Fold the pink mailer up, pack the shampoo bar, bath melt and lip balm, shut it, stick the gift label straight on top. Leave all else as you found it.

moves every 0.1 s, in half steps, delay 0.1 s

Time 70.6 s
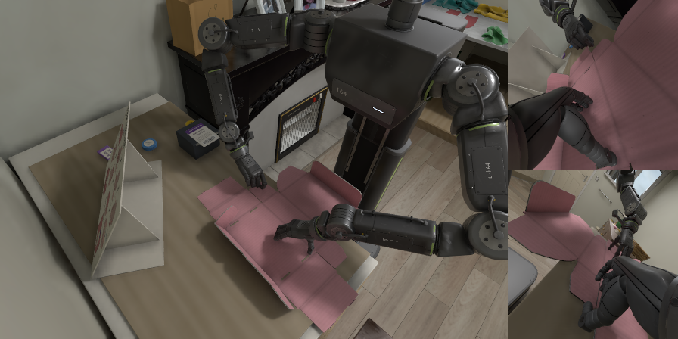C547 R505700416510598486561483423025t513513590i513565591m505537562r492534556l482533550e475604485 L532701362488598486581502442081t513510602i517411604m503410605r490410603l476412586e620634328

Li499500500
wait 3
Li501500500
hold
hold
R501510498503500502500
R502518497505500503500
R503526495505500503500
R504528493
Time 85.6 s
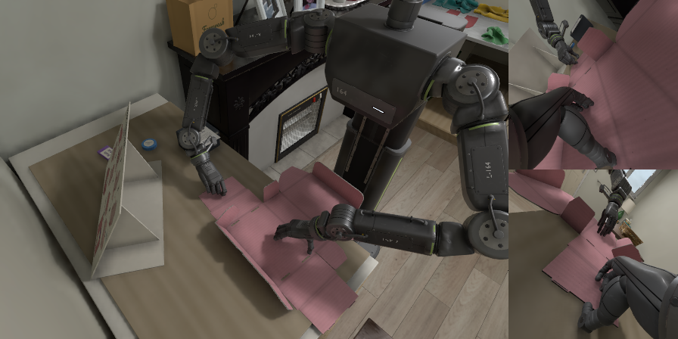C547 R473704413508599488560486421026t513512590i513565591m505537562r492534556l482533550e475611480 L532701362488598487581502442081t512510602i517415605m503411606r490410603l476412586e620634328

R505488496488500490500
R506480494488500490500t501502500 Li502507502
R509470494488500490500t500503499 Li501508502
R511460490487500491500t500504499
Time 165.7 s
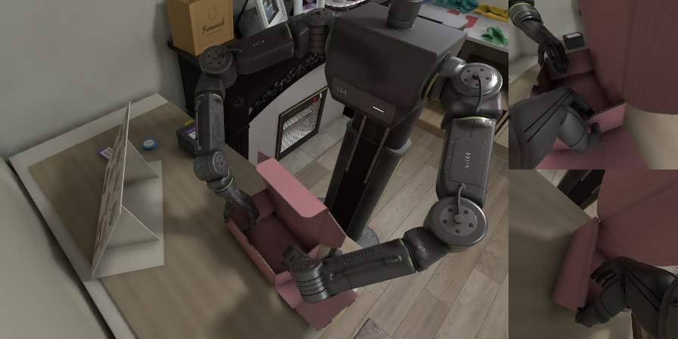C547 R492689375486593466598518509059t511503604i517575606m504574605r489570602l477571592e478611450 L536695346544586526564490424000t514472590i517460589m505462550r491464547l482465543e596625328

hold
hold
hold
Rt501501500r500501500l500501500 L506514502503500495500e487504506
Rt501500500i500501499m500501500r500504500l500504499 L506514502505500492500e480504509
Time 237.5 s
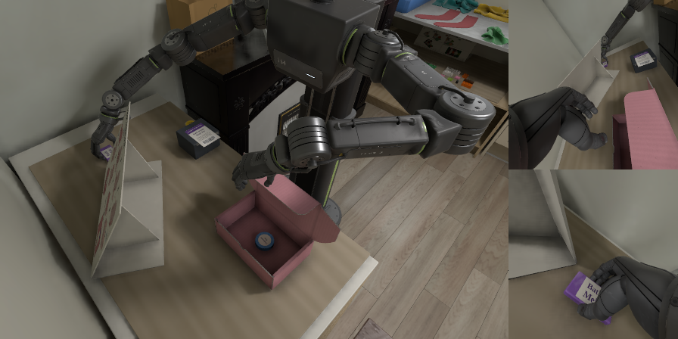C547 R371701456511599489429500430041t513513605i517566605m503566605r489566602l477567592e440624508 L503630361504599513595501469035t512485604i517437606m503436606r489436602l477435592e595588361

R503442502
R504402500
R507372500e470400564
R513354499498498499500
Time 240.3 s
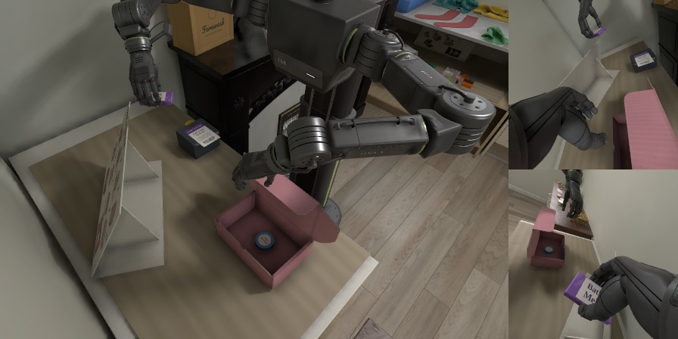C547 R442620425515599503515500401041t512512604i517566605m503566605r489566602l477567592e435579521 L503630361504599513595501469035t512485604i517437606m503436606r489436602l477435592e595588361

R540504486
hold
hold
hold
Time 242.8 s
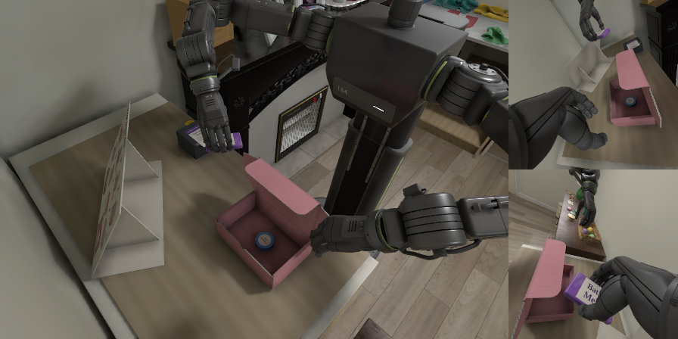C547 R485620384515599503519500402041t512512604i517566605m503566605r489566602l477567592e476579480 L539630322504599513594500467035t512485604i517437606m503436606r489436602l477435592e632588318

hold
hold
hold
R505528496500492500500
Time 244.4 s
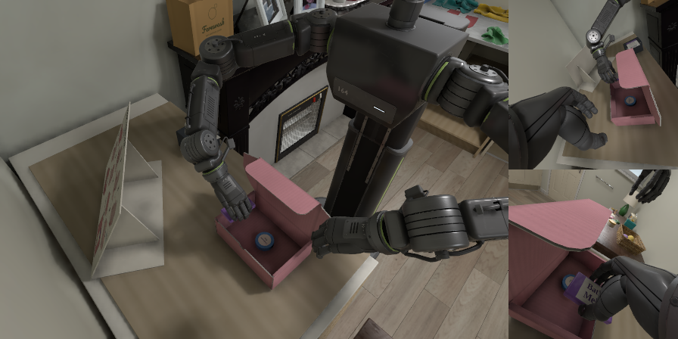C547 R494677371514598512564500424041t512512604i518566606m503566605r489566602l477567592e480610452 L540630321504599513594501467035t512485604i517437606m503436606r489436602l477435592e632588318

R524624522511496512500e523548475
R520606527
R521586523507500504500
R525560509501500498500
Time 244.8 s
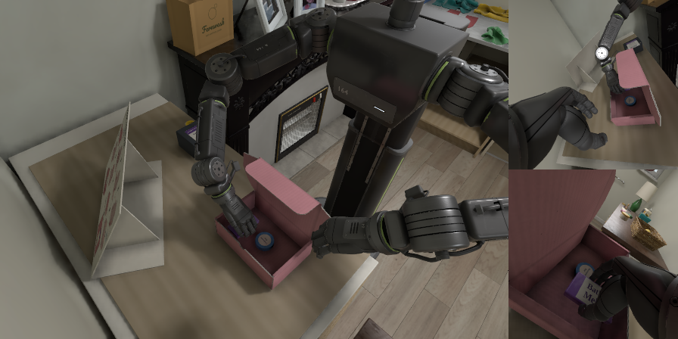C547 R497693373509598516566506425041t512512604i518566606m503566605r489566602l477567592e483618448 L540630321504599513594501467035t512485604i517437606m503436606r489436602l477435592e632588318

R531538496496500495500
R538518482493500493500
R541508474493500493500
R542508468
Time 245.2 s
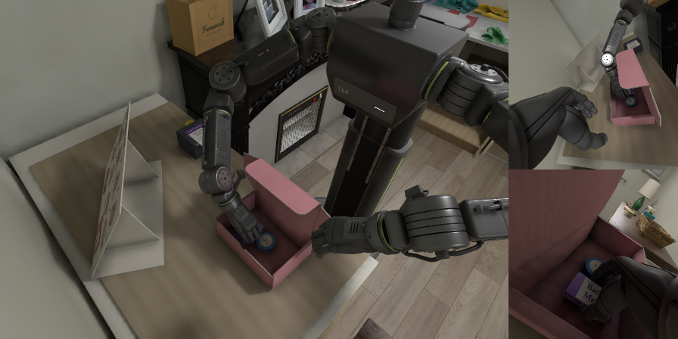C547 R501698372512598515566503425041t512512604i518566606m503566605r489566602l477567592e485622447 L540630321504599513594501467035t512485604i517437606m503436606r489436602l477435592e632588318

R542506465497500498500
R540506464498500499500
R536506466t501519496r500498500
R525502476
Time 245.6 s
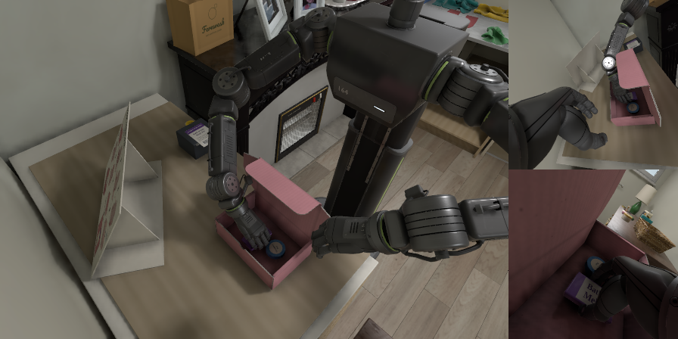C547 R507700367514598513566500425041t512512604i518566606m503566605r489566602l477567592e488624443 L539630321504599513594501467035t512485604i517437606m503436606r489436602l477435592e632588318

hold
hold
hold
hold
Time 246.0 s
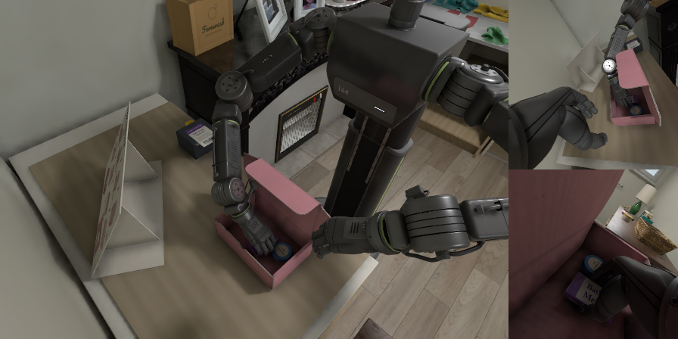C547 R510700364514598513566500425041t513512604i518566606m503566605r489566602l477567592e489625441 L540630321504599513594501467035t512485604i517437606m503436606r489436602l477435592e632588318

Rt501514498i499493499m500496499
Rt500505500i500498500m500498500r500499500
Rt500499500i500501500m500501500r500501500
Rt500499500m500502500r500502500l500502500
Rt500499500i500502500m500503500r500503500l500503500
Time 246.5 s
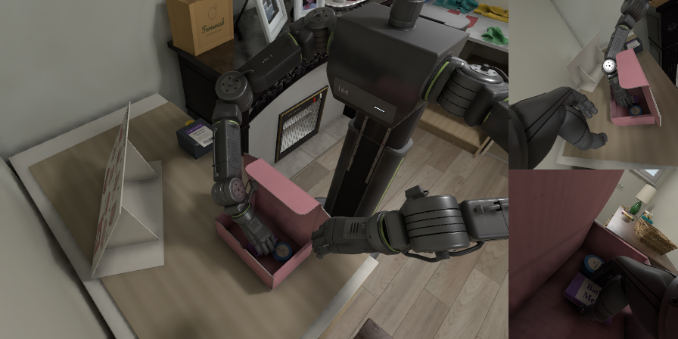C547 R510700364514598512566500425044t513510604i518567606m503566605r489567602l477567592e489625441 L540630321504599513594501467035t512485604i517437606m503436606r489436602l477435592e632588318

Rt500499500i500503500m500503500r500503500l500504500
Rt500497500i500505500m500505501r500503500l500504500
Ri500504500
Ri500502500m500505501
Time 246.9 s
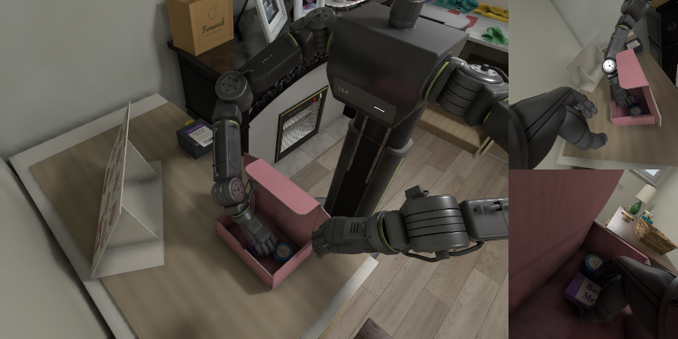C547 R510700364514598513566500425050t513508604i518571606m503569605r489570602l477572592e489625441 L540630321504599513594501467035t512485604i517437606m503436606r489436602l477435592e632588318

hold
R501496503m500504500e500494496
R500476504e491480499
R491452506m500503500
R459438516m500498500
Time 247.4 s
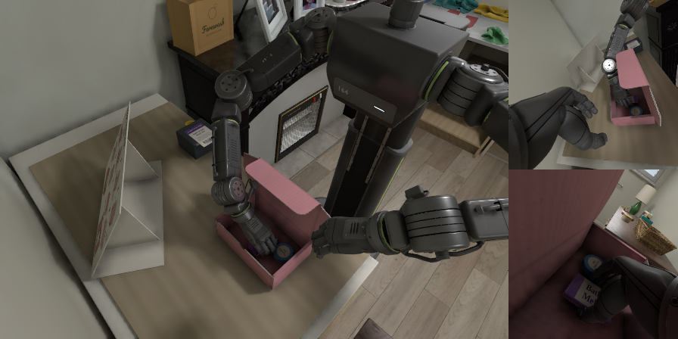C547 R510698364514598513566500425053t513507604i518571606m503574605r489571602l477572592e488622441 L540630321504599513594501467035t512485604i517437606m503436606r489436602l477435592e632588318

R425432528497500501500t500501500
R414418533l500501500
R417400537497502501500t500497500i500503500m500503500r500504500l500502500e462444547
R427394550499510502500t500493500i500507500m500507500r500508500l500505499
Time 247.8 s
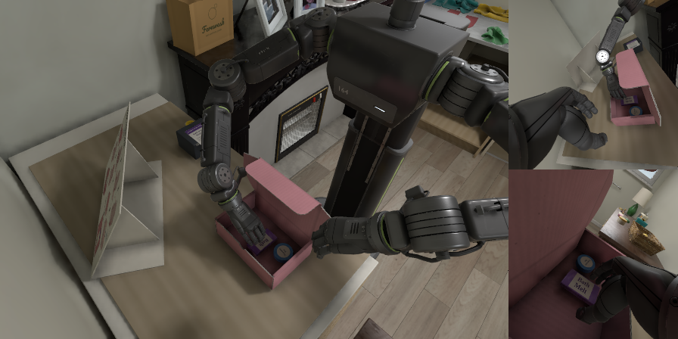C547 R498686368514598511566499425052t513507604i518572606m503572605r489572602l477573592e483616448 L540630321504599513594501467035t512485604i517437606m503436606r489436602l477435592e632588318

R430400571500520500500
R428426596500532500500l500505498
R422452616501540498500e471456636
R418474630501546498500
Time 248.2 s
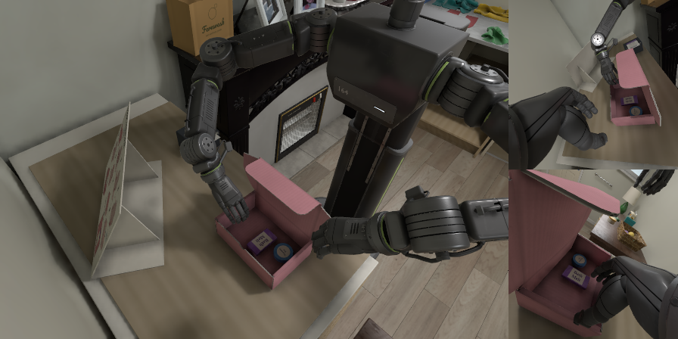C547 R487673380514599509555500416065t513501604i518578606m503578605r489579602l477578591e477607464 L540630321504599513594501467035t512485604i517437606m503436606r489436602l477435592e632588318

R415484635501548498500
R416490637501550498500
R415492635500548500500
R416496634500546500500e523482622
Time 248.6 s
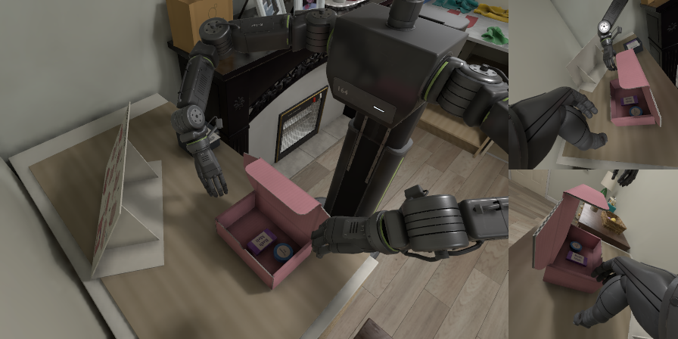C547 R474671400516599505532499405065t513500604i518578606m503578605r489579602l477578591e477604487 L539630321504599513594501467035t512485604i517437606m503436606r489436602l477435592e632588318

R414498633503544499500e528480608
R413500632503544499500
R413502632503542499500
R410502632500542500500
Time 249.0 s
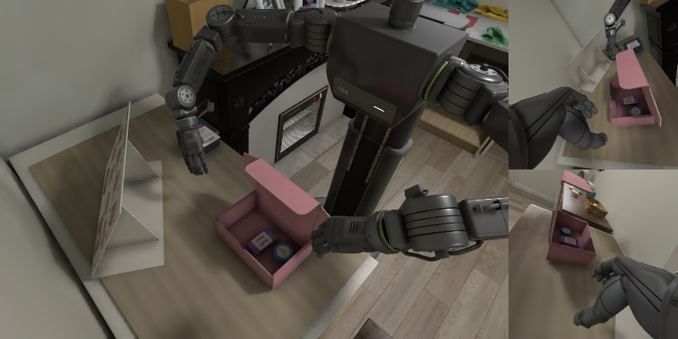C547 R460671420517598501509500400065t513500604i518578606m503578605r489579602l477578591e481601503 L539630321504599513594501467035t512485604i517437606m503436606r489436602l477435592e632588318

R410504632500540500500
R411506633500538500500
R417506632502536501500
R423508634502532501500
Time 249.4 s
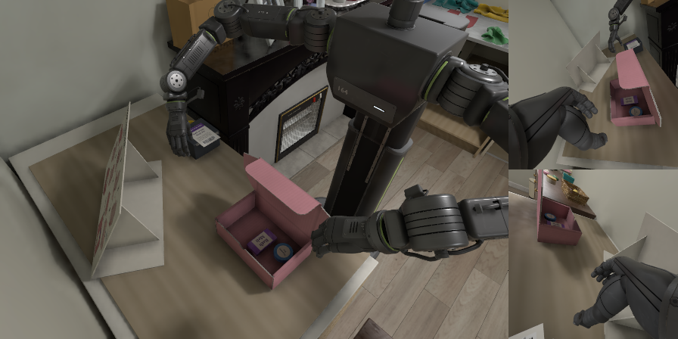C547 R447672440518598497488499401065t513500604i518578606m503578605r489579602l477578591e487600514 L539630321504599513594501467035t512485604i517437606m503436606r489436602l477435592e632588318

R430510634502526501500
R439514635503520499500
R448516636504512500500
R455518635
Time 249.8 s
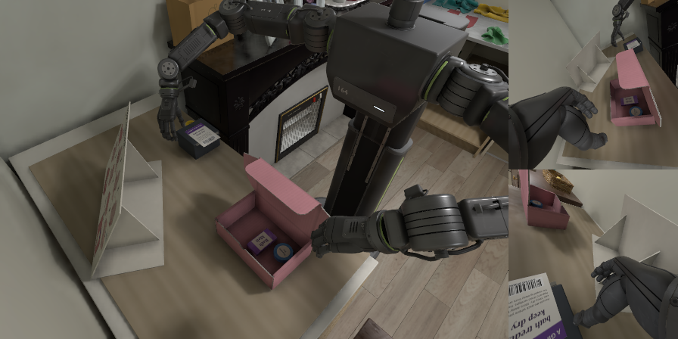C547 R436674460518598496476500403065t513500604i518578606m503578605r489579602l477578591e490600519 L539630321504599513594501467035t512485604i517437606m503436606r489436602l477435592e632588318

R463522635504502500500
R472526635504498500500
R488534633504496500500
R518546623504492500500
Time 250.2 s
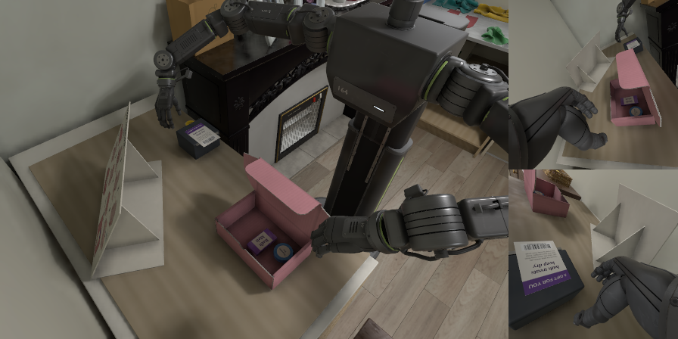C547 R431678481518598498476502403065t513500604i518578606m503578605r489579602l477578591e491602520 L539630321504599513594501467035t512485604i517437606m503436606r489436602l477435592e632588318

R547558611506488499500
R561558590506486499500
R562550566504488500500
R545532541
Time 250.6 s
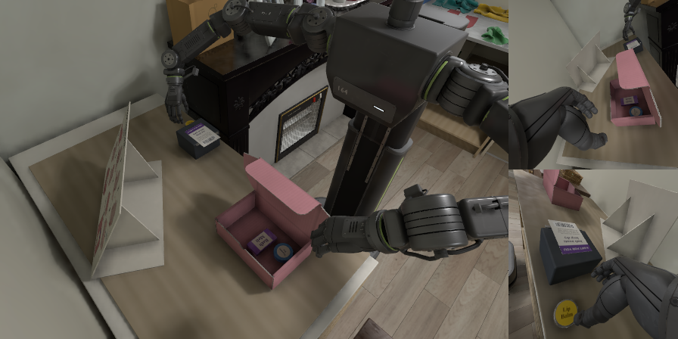C547 R438687496518598501482504402065t513500604i518578606m503578605r489579602l477578591e493603522 L539630322504599513594501467035t512485604i517437606m503436606r489436602l477435592e632588318

hold
R512506508
R505502503501498498500
hold
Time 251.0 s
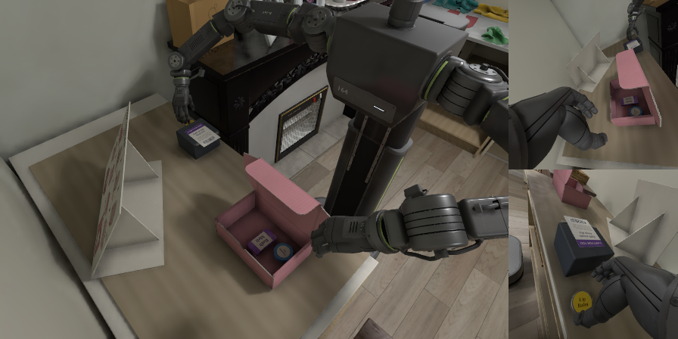C547 R441689499518598502484505401065t513500604i518578606m503578605r489579602l477578591e494602524 L539630321504599513594501467035t512485604i517437606m503436606r489436602l477435592e632588318

hold
R503498499
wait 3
R501498498
hold
hold
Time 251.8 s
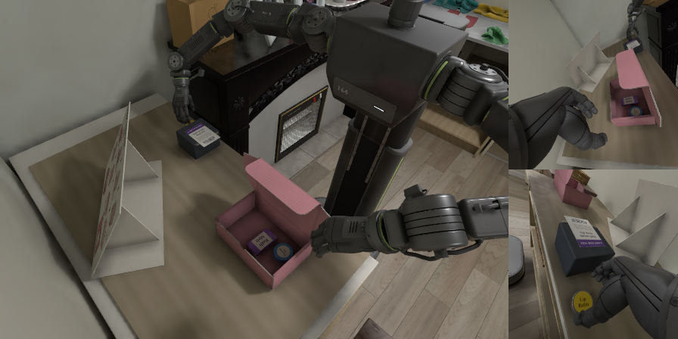C547 R441689499518598502484505401065t513500604i518578606m503578605r489579602l477578591e494603523 L539630321504599513594501467035t512485604i517437606m503436606r489436602l477435592e632588318

R503514499
R502528501
R502542501501500503500
R500548500
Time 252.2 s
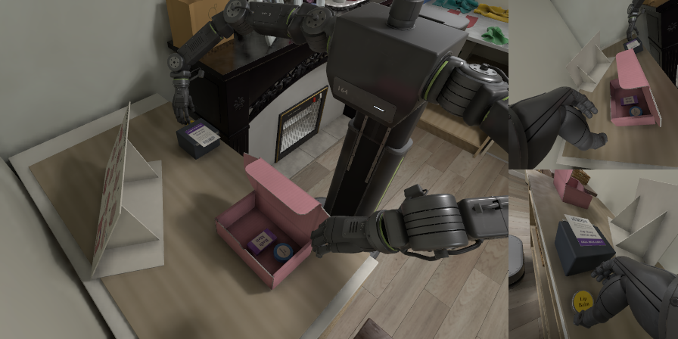C547 R441692499518598502484505401065t513500604i518578606m503578605r489579602l477578591e493605522 L539630322504599513594501467035t512485604i517437606m503436606r489436602l477435592e632588318

R500548500
R502542501
R502528501
hold
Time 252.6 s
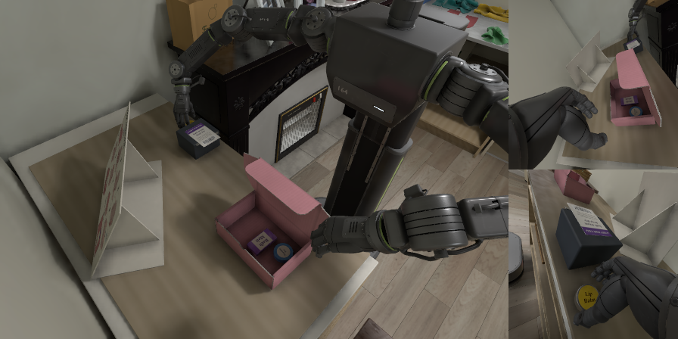C547 R441699499518598502484505401065t513500604i518578606m503578605r489579602l477578591e491610518 L539630321504599513594500467035t512485604i517437606m503436606r489436602l477435592e632588318

hold
Rt500503500i499499500m500497500r500497500l500497501
Rt500509500i499493500m500492500r500491500l500492501
Rt500513500i500490500m500488500r500488500l500488501
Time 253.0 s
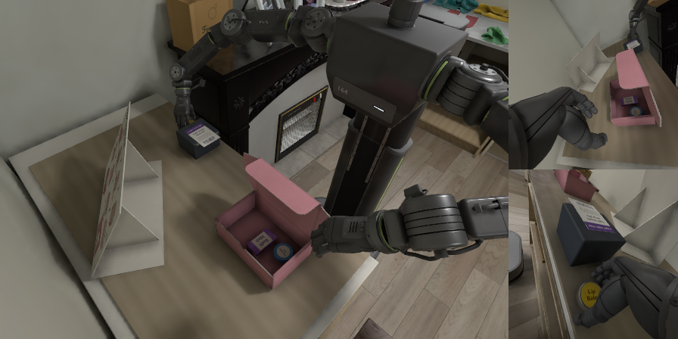C547 R441700499517598502484505401060t513503604i517576606m503575605r489575602l478573592e491610518 L539630321504599513594501467035t512485604i517437606m503436606r489436602l477435592e632588318

Rt500512500i500490500m500488500r500488500l499491500
Rt500511500i500490500m500488500r500489500
Rt500503500m500495500r500495500l499501499
Rt500497500i500494500m500501500r500496500l500498499
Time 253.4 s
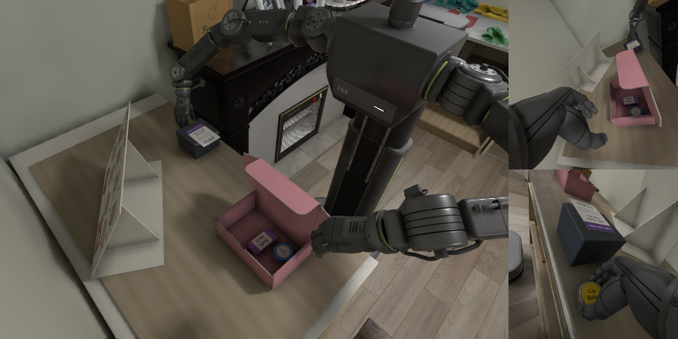C547 R441700499517598502484505401040t513512605i517564606m503565606r489562602l477564592e491610518 L539630321504599513594501467035t512485604i517437606m503436606r489436602l477435592e632588318

Rt500503499i500498499m500498499r500497500l500496500
Rt500512498i500496499m500497499l500496500
R503500499t501519497i500494499m500494499
Rt501514498i500495499m500495499
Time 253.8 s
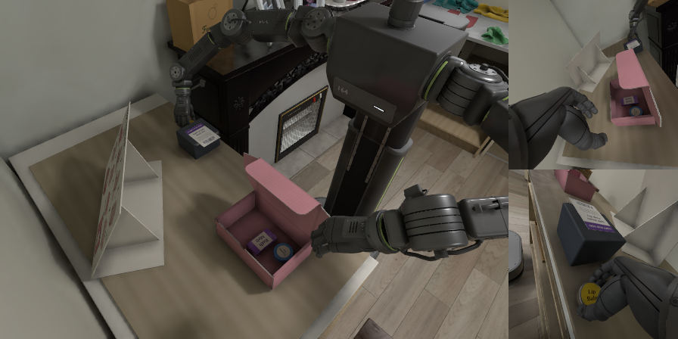C547 R441700499517598502484505401039t513513604i518563605m503565605r489559602l477561592e491610518 L539630322504599513594500467035t512485604i517437606m503436606r489436602l477435592e632588318

Rt500513498i500494499m501494499r501498500l500499500
hold
hold
Rm500494499r500498499
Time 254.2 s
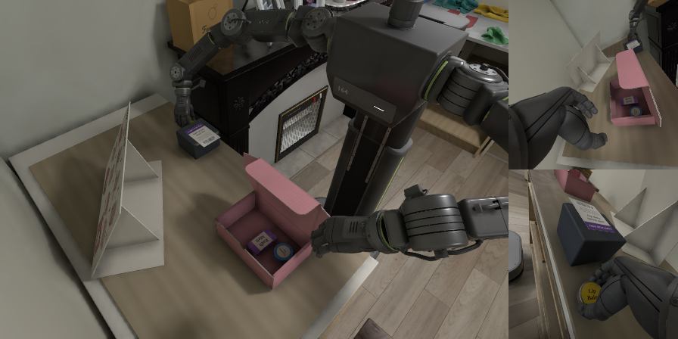C547 R441700499517598502484505401038t513513604i518563605m504565605r490559602l477560592e491610518 L539630321504599513594501467035t512485604i517437606m503436606r489436602l477435592e632588318

R502494501
R502472501t500515498i499493499e511486516
R498444499
R485412490500504500500
R472392477497508501500
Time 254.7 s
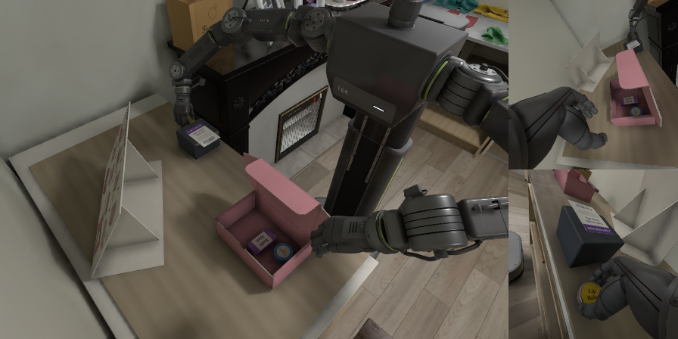C547 R441696499517598503484505401038t513514605i518563605m503565606r489559602l477560592e493607521 L539630322504599513594500467035t512485604i517437606m503436606r489436602l477435592e632588318

R460386455496512500500t500516497i500492499m501493498
R459392431496514500500
R475414403496512500500
R494436380496510502500t500517497
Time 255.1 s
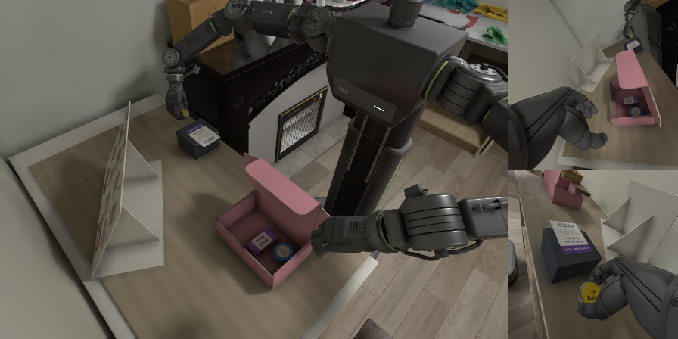C547 R434678490518598500478504403038t513514605i518563605m504565605r489559602l477560592e494601523 L539630321504599513594500467035t512485604i517437606m503436606r489436602l477435592e632588318

R513456363496506502500
R524466356494504501500i499492498
R533474353494498501500t500518496i499491498
R541478352494494501500
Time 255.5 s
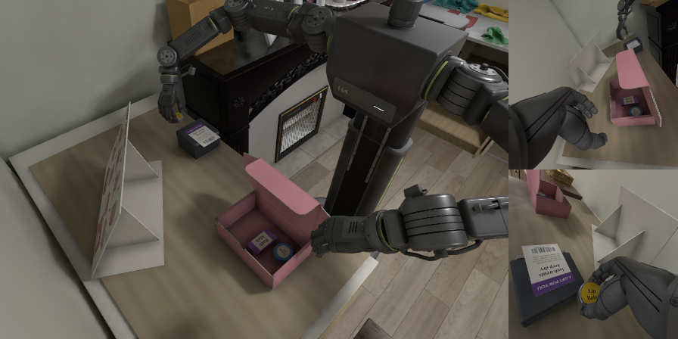C547 R436673472517599498475503403038t513514605i518563605m504565605r489559602l477560592e493600523 L539630321504599513594500467035t512485604i517437606m503436606r489436602l477435592e632588318

R548482355496486502500
R556484358497480501500
R566486361497472501500
R574490364497466501500
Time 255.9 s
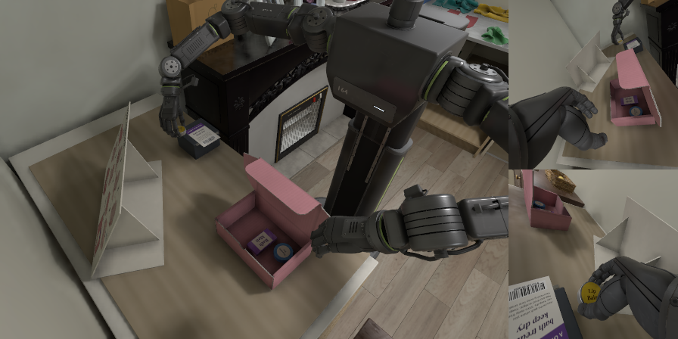C547 R442671449517599498482501402038t513514604i518563605m504565605r489559602l477560592e490603518 L539630321504599513594500467035t512485604i517437606m503436606r489436602l477435592e632588318

R580492369497462501500e465524439
R585494369498458499500e465524432
R585494372500456500500e463524421
R588496371500456500500e464526412
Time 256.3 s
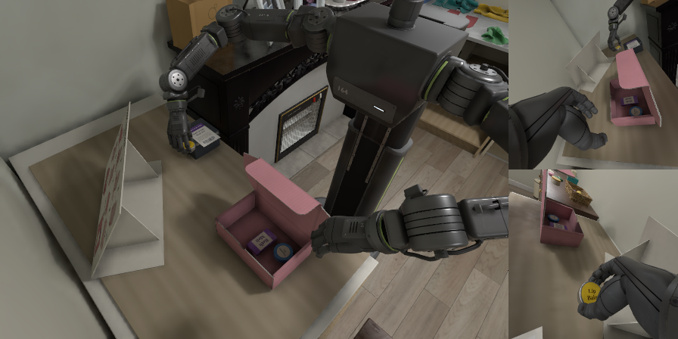C547 R454670429517599501502500400038t513514604i518563605m504565605r489559602l477560592e484607508 L539630321504599513594500467035t512485604i517437606m503436606r489436602l477435592e632588318

R587496373500456500500
R588498371500456500500
R587500373500456500500
R587504373500456500500
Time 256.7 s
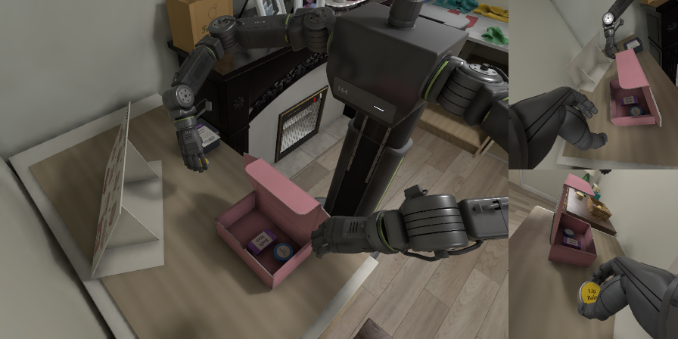C547 R467670409516599505525501403038t513514604i518563605m504565605r489559602l477560592e480611493 L539630321504599513594500467035t512485604i517437606m503436606r489436602l477435592e632588318

R589508374498456499500e485526372
R589510374497458501500
R589512374497458501500
R588516378499460502500
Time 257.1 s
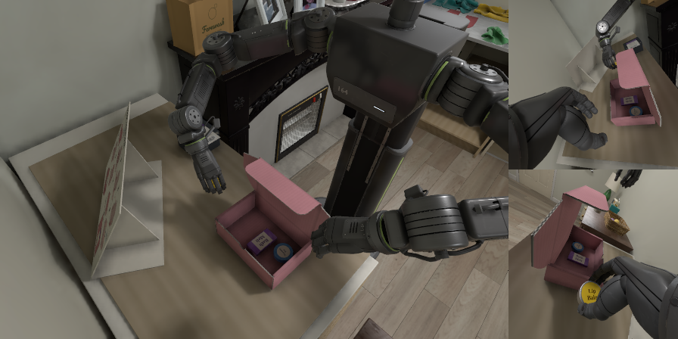C547 R482671387515598509549500413038t513514604i518563605m504565605r489559602l477560592e478615474 L539630321504599513594501467035t512485604i517437606m503436606r489436602l477435592e632588318

R586530386499462502500
R578552401500468500500
R562582430501478503500e540540397
R543604463506488506500
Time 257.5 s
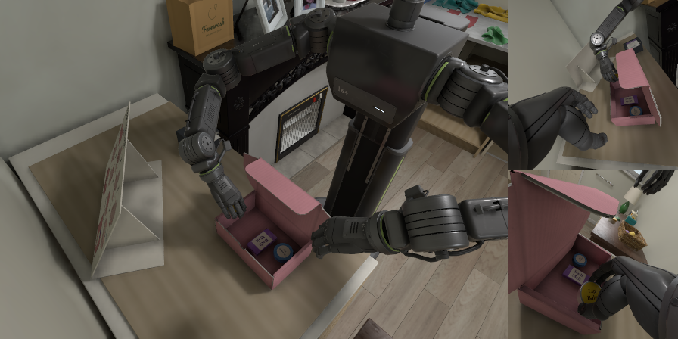C547 R492677372513598512563501423038t513514604i518563605m504565605r489559602l477560592e482620454 L540630321504599513594501467035t512485604i517437606m503436606r489436602l477435592e632588318

R524608496511494512500
R511598516517498518500
R505582522515500517500
R501564517511500512500
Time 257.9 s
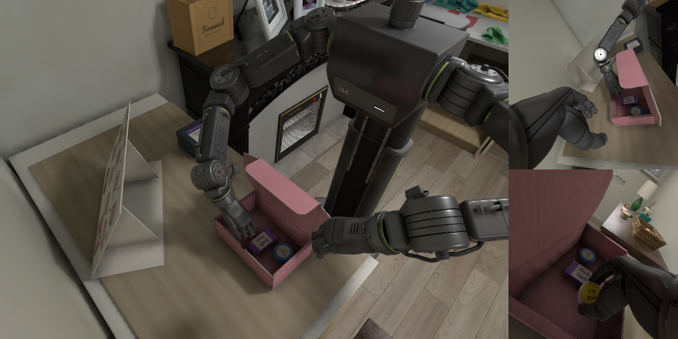C547 R496692371507598518566509425038t513514604i518563605m504565605r489559602l477560592e487625448 L540630321504599513594501467035t512485604i517437606m503436606r489436602l477435592e632588318

R501544510
hold
hold
hold
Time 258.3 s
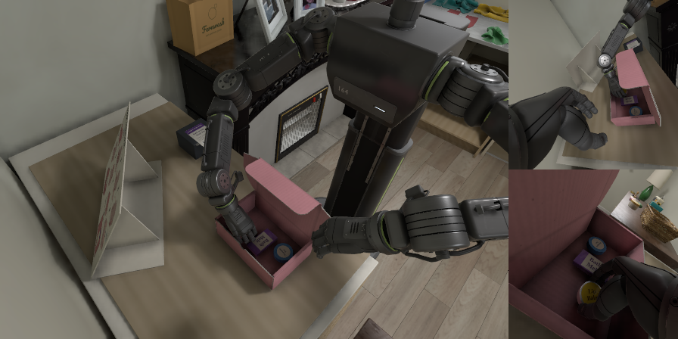C547 R496698372504598521566513426038t513513604i518562605m504564605r489558602l477560592e488627447 L540630321504599513594501467035t512485604i517437606m503436606r489436602l477435592e632588318

hold
Rt500514497i500494499m500495499 L493524503500496500500
R500506504t500505500i500498500m500499500r500499500 L486550507500492500500
R500488504t500499500i500501500m500501500r500501500l500501500 L480584513501486498500
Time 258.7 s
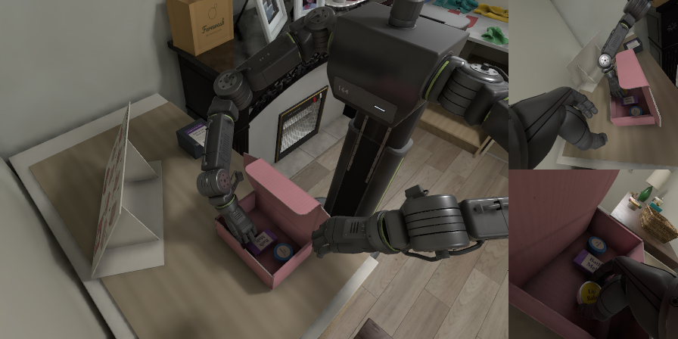C547 R496698372504598520565513426038t513512604i518562605m504564604r489558602l477560592e488627447 L539633322504599513595501468035t512485604i517437606m503436606r489436602l477435592e632589318

R501468503500500500500t499505500i500499500 L477604521499480497500t501498500i500502500m500503500r500503500l500502500
R501446491493500493500t500513498i499495499m500499500 L489596536499472494500t501496500i500503500m500502500
R501426484484500485500t501520497i499491499m500495500r500499500e485480512 L505572551498464492500t500498500i500502500m500502500r500502500
R493410493482500484500t501521496i499490498m500494499e480474520 L525538564499458490500t500497500i500502500m500501500e515488503
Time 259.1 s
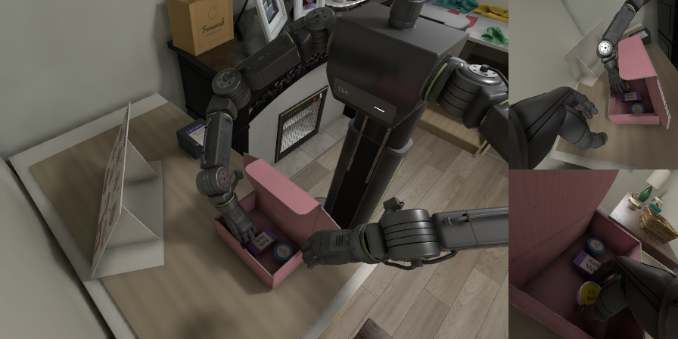C547 R496694371505598519566511425039t513513604i518563605m504566605r489560602l477561592e486625448 L536646324505599514598498478031t513482604i517439606m503438606r489438602l477436592e630592318

R484402511485500486500t501519496i500489498m500493499r501497500e474466533 L535512571499456487500t500501500i500499500
R469414537492500490500 L542494572500456486500i500499500
R459438559498500492500 L544484571501454484500t500501500
R455468569502500494500r500496499 L547480571501454484500
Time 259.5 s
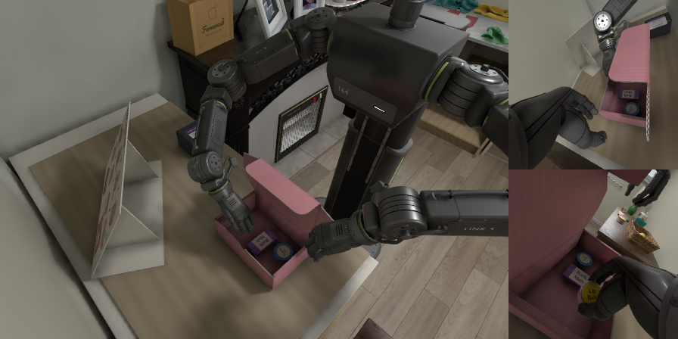C547 R493681372512599512566501425037t514514604i518563605m504566605r490559602l477561592e482620455 L542649334508599515600491501031t513482604i517439606m503439606r489438602l477437592e634589319

R461490568503500495500 L546484568501456484500
R473502549 L538502555500464488500
L525520538501476491500
L515524521
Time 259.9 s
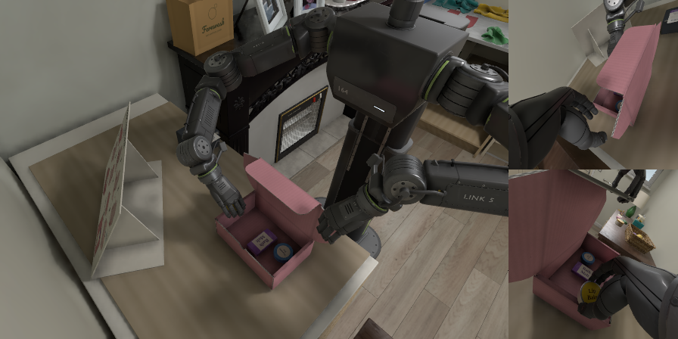C547 R488678381515598513566500425037t514514604i518563605m504566605r489559602l477561592e480620462 L548647344512598517596484523031t513483604i517439606m503439606r489438602l477437592e636588319

R500500504503500499500
hold
hold
hold
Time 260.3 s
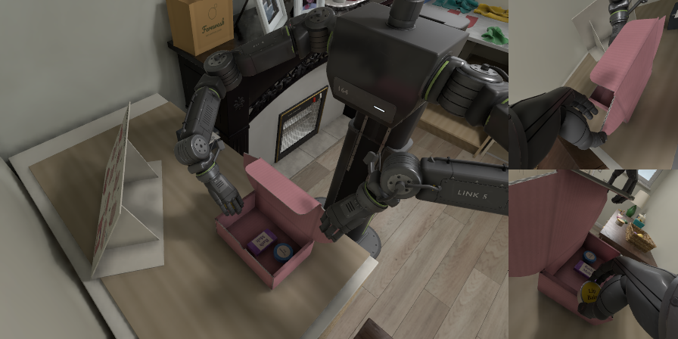C547 R487679382515598514566501425037t514514604i518563605m504566605r489559602l477561592e480620462 L549650346513598518595482526031t513483604i517439606m503439606r489438602l477437592e636589319

hold
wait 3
R500500504
hold
hold
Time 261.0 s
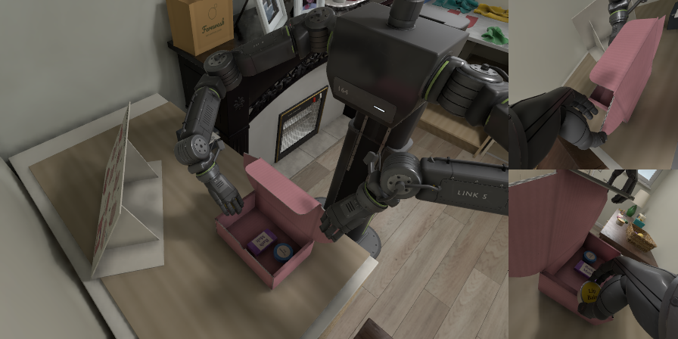C547 R487679382515598514566501425037t514514604i518563605m504566605r489559602l477561592e480620462 L549650346513597518595482526031t513483604i517439606m503439606r489438602l477437592e636589319

hold
hold
R515494481497500501500
R528492461496500502500t499518496i499489498m500493498
R538504441495500504500e511504450
